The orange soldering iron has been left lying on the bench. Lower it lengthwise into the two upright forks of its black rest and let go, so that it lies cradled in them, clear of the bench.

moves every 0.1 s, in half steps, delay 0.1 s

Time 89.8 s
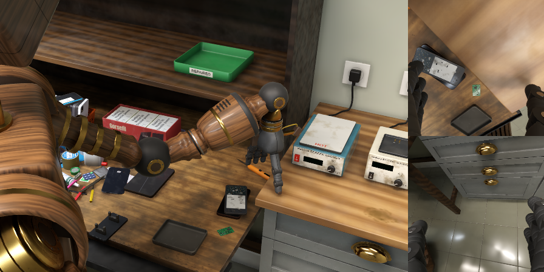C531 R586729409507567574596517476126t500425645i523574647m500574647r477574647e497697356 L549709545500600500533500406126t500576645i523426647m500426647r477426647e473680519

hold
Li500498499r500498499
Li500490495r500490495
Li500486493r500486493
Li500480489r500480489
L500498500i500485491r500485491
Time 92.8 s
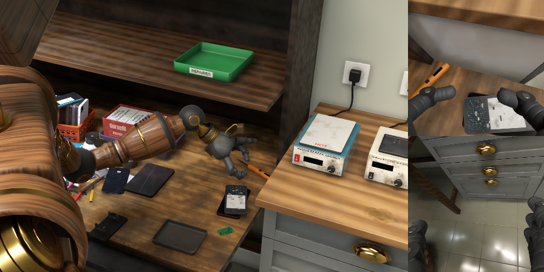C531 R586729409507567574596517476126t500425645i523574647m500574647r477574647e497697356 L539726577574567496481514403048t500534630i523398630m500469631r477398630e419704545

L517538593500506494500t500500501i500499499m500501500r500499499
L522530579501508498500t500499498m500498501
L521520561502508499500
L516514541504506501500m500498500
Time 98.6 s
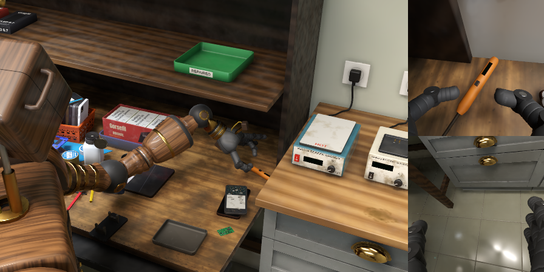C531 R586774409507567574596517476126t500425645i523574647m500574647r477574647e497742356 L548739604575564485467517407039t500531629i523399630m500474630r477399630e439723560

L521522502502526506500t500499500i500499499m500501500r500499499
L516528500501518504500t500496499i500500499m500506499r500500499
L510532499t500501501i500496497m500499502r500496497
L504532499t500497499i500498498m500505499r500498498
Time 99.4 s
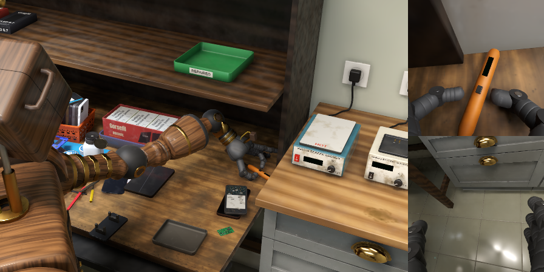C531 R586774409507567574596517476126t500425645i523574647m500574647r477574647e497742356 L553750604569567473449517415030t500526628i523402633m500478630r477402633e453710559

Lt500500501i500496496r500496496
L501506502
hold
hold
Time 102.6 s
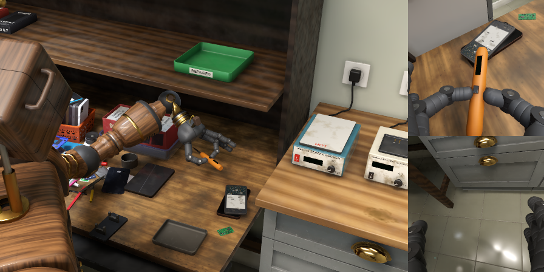C531 R586774409507567574596517476126t500425645i523574647m500574647r477574647e497742357 L509733595558560445421525444010t500517629i523416642m500490631r477416642e416719572

L435504425499522502500t500490495i500504502m500515491r500504502
L448508417500520506500i500504502r500504502
L457508414502520508500
L466504422503518510500
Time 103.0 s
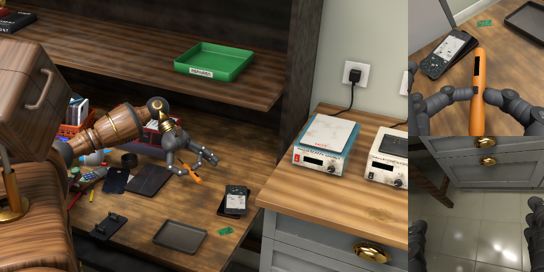C531 R586774409507567574596517476126t500425645i523574647m500574647r477574647e497742356 L496734578547563438413523457010t500517629i523421645m500490631r477421645e396717574

L474502437501516510500
L482498457502512508500
L489498474502508506500
L492498488501504504500
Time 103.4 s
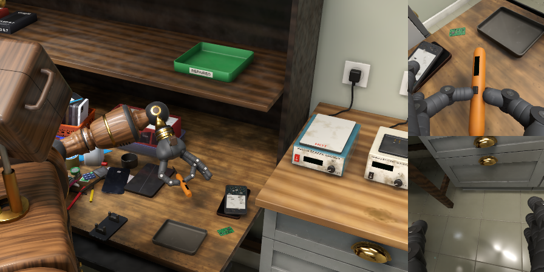C531 R586774409507567574596517476126t500425645i523574647m500574647r477574647e497742356 L491735566537567435408519467010t500517629i523422645m500490631r477422645e391715575

hold
hold
L498498501
L500498500
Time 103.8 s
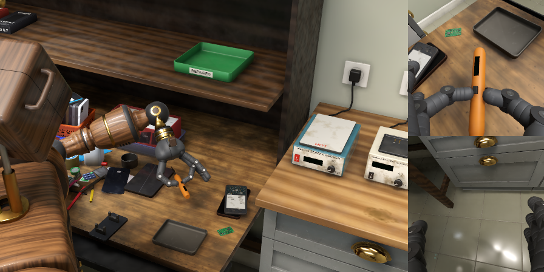C531 R586774409507567574596517476126t500425645i523574647m500574647r477574647e497742356 L489735565535567435407518468010t500517629i523422645m500490631r477422645e391715574

hold
R500500500
R498496501 L502498499
R498490501e500490500 Le503498497
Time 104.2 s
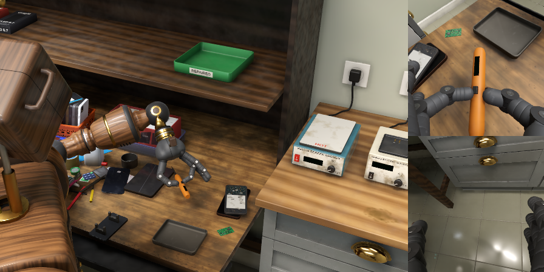C531 R586774409507567574596517476126t500425645i523574647m500574647r477574647e497742356 L490735565535567435407518468010t500517629i523422645m500490631r477422645e391716574

R500486500e500482500 L500500500e499490496
R500480500e501478502 L498502501500500500500e498488494
R498476501e501476502 L496502499e496486495
R500472500e500472500 Le496482495
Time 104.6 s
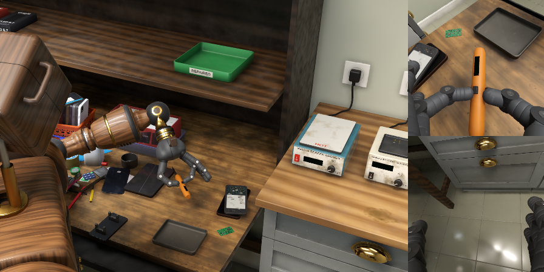C531 R586770409507567574596517476126t500425645i523574647m500574647r477574647e497739356 L490735565535567435407517468010t500517629i523422645m500490631r477422645e392714574

R500468500e500468500 Le498482492
R500464500e500466500 L500500500e502482491
R500462500e500462500 Le501482489
R500460500e500460500 Le501480489
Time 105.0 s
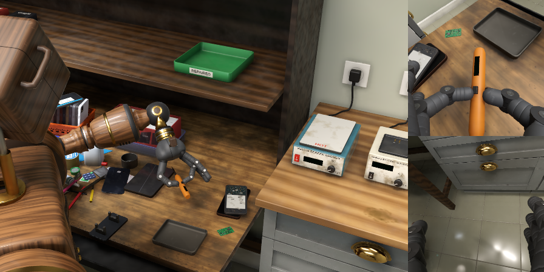C531 R586763409507567574596517476126t500425645i523574647m500574647r477574647e497732356 L490735565535567435407517468010t500517629i523422645m500490631r477422645e391711572

R500458500e500460500 Le501480487
R498456501e500460500 Le503480489
R498456501e500460500 Le503480487
R500456500e500458500 Le503480487
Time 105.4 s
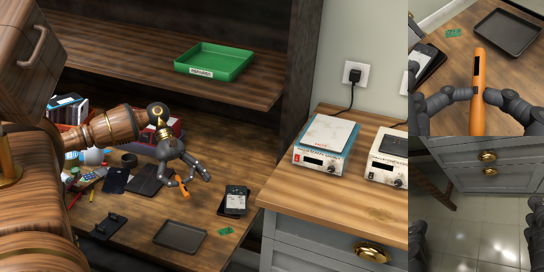C531 R586754409507567574596517476126t500425645i523574647m500574647r477574647e497724356 L490735565535567435407517468010t500517629i523422645m500490631r477422645e391706569

R499458498e500458500 Le504480486
R499458498e500458500 Le504478486
R500460500e500458500 Le504478486
R500462500e501460502 L498498501e506478486
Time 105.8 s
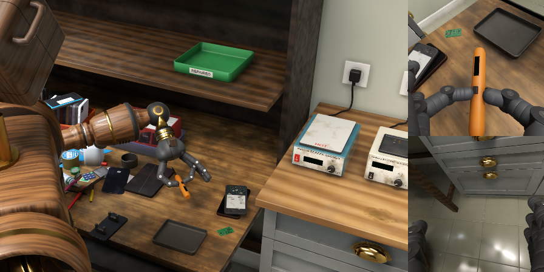C531 R586745409507567574596517476126t500425645i523574647m500574647r477574647e497714356 L490735565535567435407517468010t500517629i523422645m500490631r477422645e392702566

R500466500e501462502 Le504480486
R500470500e500468500 L500498500e505482488
R500474500e500474500 Le506486490
R500478500e500480500 Le504488493
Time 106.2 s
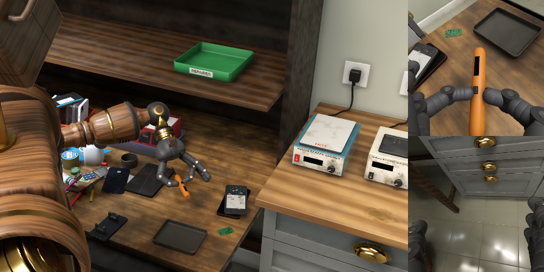C531 R586738409507567574596517476126t500425645i523574647m500574647r477574647e497706356 L490735565535567435407518468010t500517629i523422645m500490631r477422645e393697564

R498482501e500484500 Le503490495
R498486501e500488500
R500492500
hold
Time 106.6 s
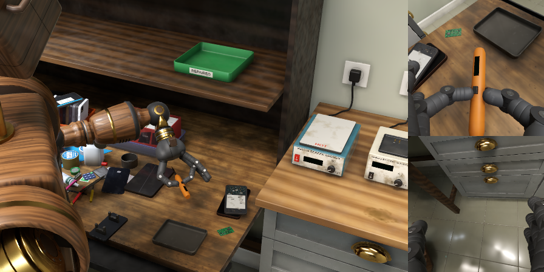C531 R586734409507567574596517476126t500425645i523574647m500574647r477574647e497702356 L490735565535567435407518468010t500517629i523422645m500490631r477422645e394695562

hold
hold
L493496496499504498500
L482498488499508496500
L469498478499514496500
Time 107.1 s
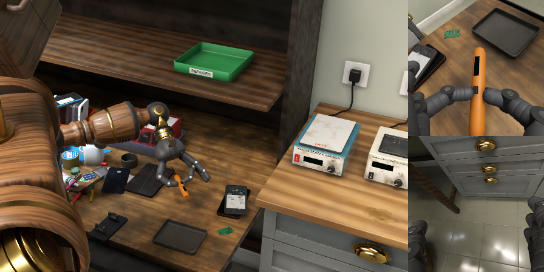C531 R586734409507567574596517476126t500425645i523574647m500574647r477574647e497702357 L488735564534567434406519471010t500517629i523422645m500490631r477422645e393695562

L456496469499520496500
L444494464499526498500
L437492459501530502500
L435490460503532503500
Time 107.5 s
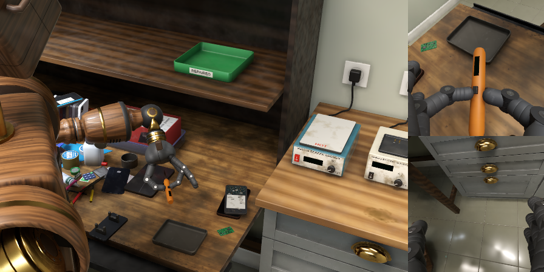C531 R586734409507567574596517476126t500425645i523574647m500574647r477574647e497702357 L478734557524566429403520485010t500517629i523422645m500490631r477422645e387692563

L435490462503534503500
L435490462501534502500
L437488461499532502500
L435488460499532502500
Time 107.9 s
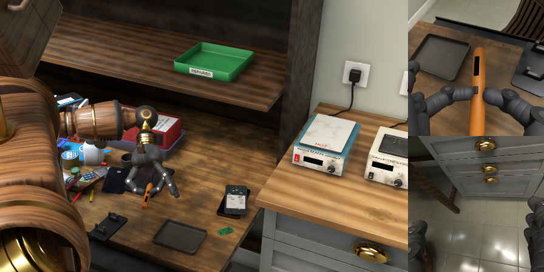C531 R586734409507567574596517476126t500425645i523574647m500574647r477574647e497702357 L464732549505568426402518510010t500517629i523422645m500490631r477422645e380687566

L434490458498534501500
R501500502 L435494462499532502500
R500500500 L438500465499530502500
R500498500 L445504467499526502500
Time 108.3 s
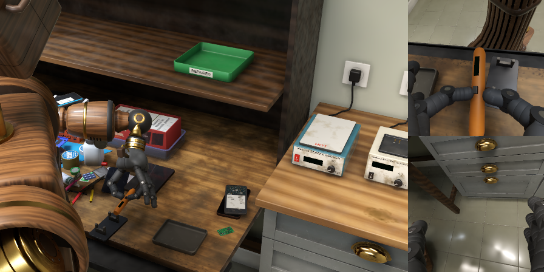C531 R586734409507567574596517476126t500425645i523574647m500574647r477574647e497702357 L450731540486567427407517533010t500517629i523422645m500490631r477422645e374681567

L455508471500522500500
L470508481500514500500
L482506488500508500500
R499500498 L492502494
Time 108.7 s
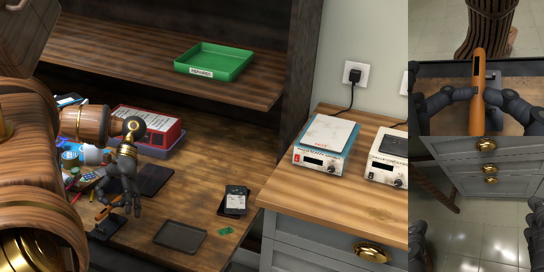C531 R586734409507567574596517476126t500425645i523574647m500574647r477574647e497702357 L441732535476567430413517546010t500517629i523422645m500490631r477422645e371679568

hold
hold
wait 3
L501500498
hold
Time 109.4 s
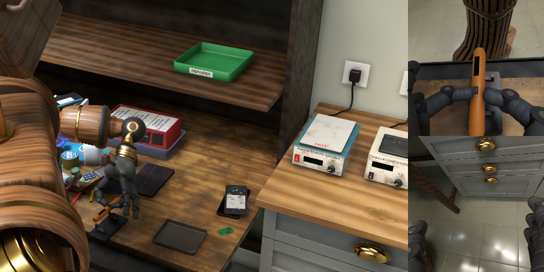C531 R586734409507567574596517476126t500425645i523574647m500574647r477574647e497702356 L440733534476567430413517547010t500517629i523422645m500490631r477422645e370679567

hold
hold
L496502499
L491508498
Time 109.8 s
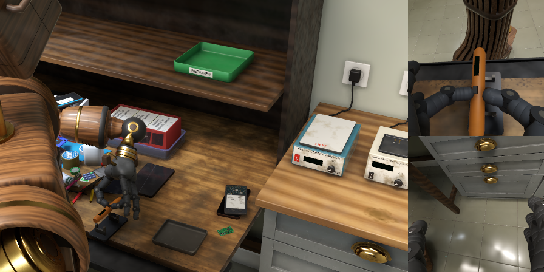C531 R586734409507567574596517476126t500425645i523574647m500574647r477574647e497702356 L441733534476567430413517547010t500517629i523422645m500490631r477422645e370679567

L487518497
L489528497
L498532499
L502530499
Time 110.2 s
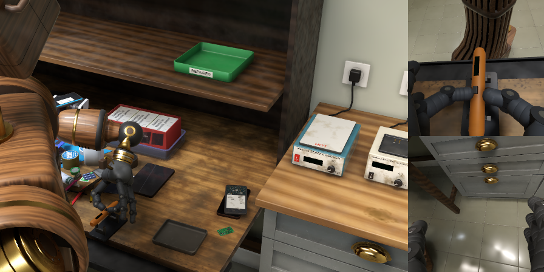C531 R586734409507567574596517476126t500425645i523574647m500574647r477574647e497702356 L438737534476567430413518546010t500517629i523422645m500490631r477422645e368681565

L502524499
L500516500
L498510501
L498506501
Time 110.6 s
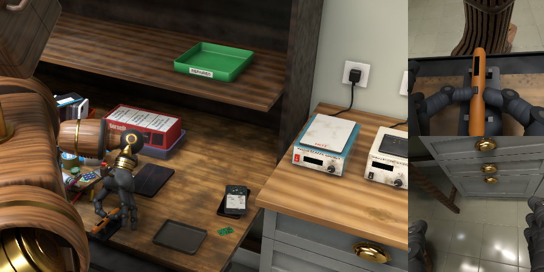C531 R586734409507567574596517476126t500425645i523574647m500574647r477574647e497702356 L438742534476567430413517547010t500517629i523422645m500490631r477422645e369688561

L498504501
hold
hold
hold
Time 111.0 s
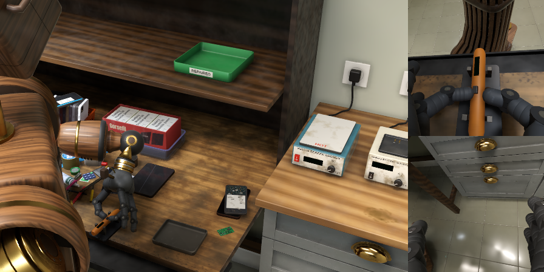C531 R586734409507567574596517476126t500425645i523574647m500574647r477574647e497702356 L438744534476567430413517547010t500517629i523422645m500490631r477422645e369689561

L500500500t500495497m500508496
L500502500t500501500m500501500
Lt500502500m500499500
Lt500503500m500497500
Lt500504500m500495500
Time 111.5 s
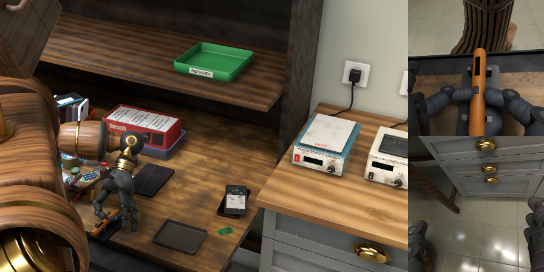C531 R586734409507567574596517476126t500425645i523574647m500574647r477574647e497702356 L438744534476567430413517547011t500518629i523422645m500489631r477422645e369689560

Lt500507500i500493497m500490500r500493497
Lt500513500i500486492m500483500r500486492
L499498498t500516505i500482489m500478507r500482489
L500492500t500517511i500484489m500479511r500484489
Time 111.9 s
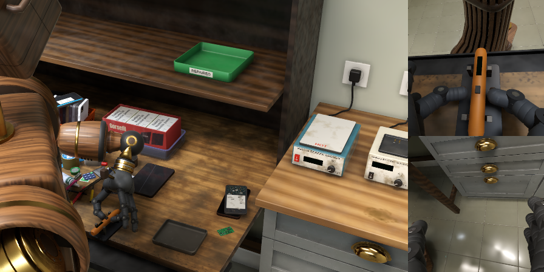C531 R586734409507567574596517476126t500425645i523574647m500574647r477574647e497702356 L438744534476567430413517547027t500525629i523416642m500480631r477416642e369689560

L500482500i500489492r500489492
L501466504i500494495m500494505r500494495
L503450510i500497497r500497497
L506436521t500502501i500498498r500498498
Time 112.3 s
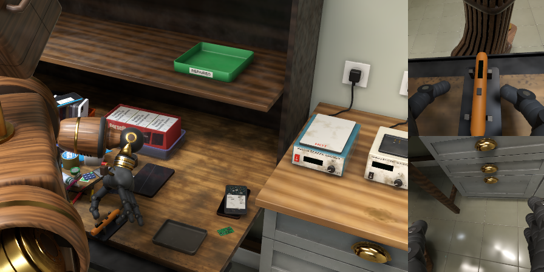C531 R586734409507567574596517476126t500425645i523574647m500574647r477574647e497702356 L438740534476567430413517547064t500541640i523400631m500459642r477400631e369685563

L509428533t500500501i500498498r500498498
R498498501 L514430544t500499500i500496497r500496497
L516440550t500499499
R501500502 L514462542500500500500t500500499i500498498r500498498
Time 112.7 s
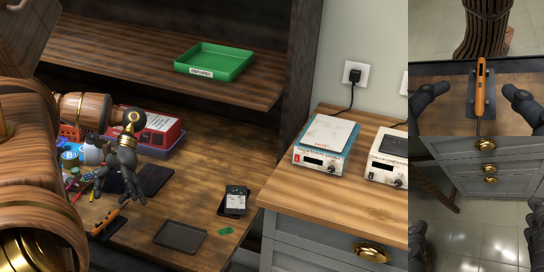C531 R586734408507567574596517476126t500425645i523574647m500574647r477574647e497702356 L441725541476567430413517547066t500543642i523399631m500459643r477399631e372667573

R501500502 L510480530
L502492516
R500498500
hold
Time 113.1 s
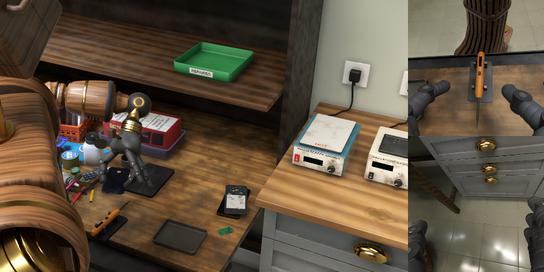C531 R586734409507567574596517476126t500425645i523574647m500574647r477574647e497702357 L443720548476567430413517547066t500543641i523397629m500459643r477397629e374664575

hold
R499500498 L502500499
hold
hold
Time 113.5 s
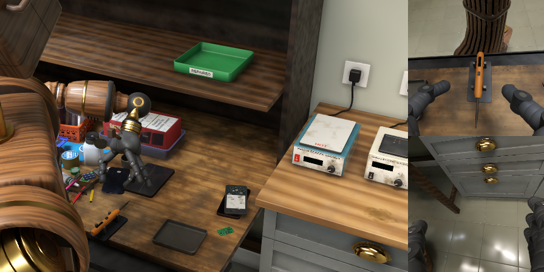C531 R586734409507567574596517476126t500425645i523574647m500574647r477574647e497702356 L443720548476567430413517547066t500543641i523397629m500459643r477397629e374665575

hold
hold
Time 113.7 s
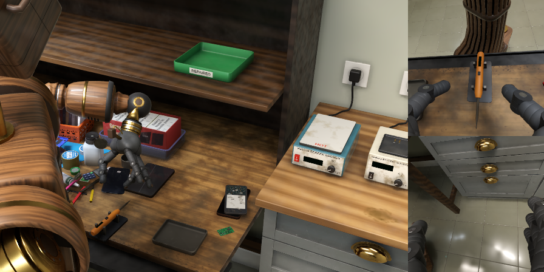C531 R586734409507567574596517476126t500425645i523574647m500574647r477574647e497702356 L443720548476567430413517547066t500543641i523397629m500459643r477397629e374665575

hold
hold
hold
hold
hold
hold
hold
hold
hold
hold
R498498499
hold
R500500500 L500500500
R501500498 L504500499
hold
hold
hold
hold
L496500501
hold
hold
L500498500
hold
hold
hold
hold
hold
hold
hold
hold
hold
hold
hold
hold
hold
hold
hold
hold
hold
hold
R500498500
hold
R501500502 L500500500
R501500502
hold
hold
hold
R500500500
R499500498
hold
hold
hold
hold
hold
hold
hold
hold
hold
hold
hold
hold
hold
hold
L498498501
hold
L502500499
R502500499 L504500499
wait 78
done
